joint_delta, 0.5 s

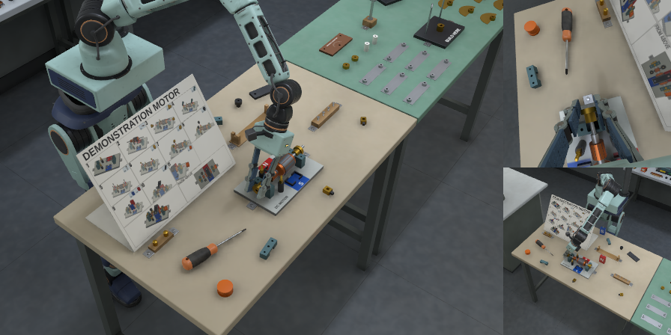R joints -38 61 -36 87 9 46 99, 571 13 62, 0 -43 -90, -100 0 0, 29. Torso joints 411. Base. Camera 1276 -914 1301, -43 56 -71, 79 61 0

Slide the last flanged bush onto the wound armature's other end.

R500498504500504499500498 B500500500
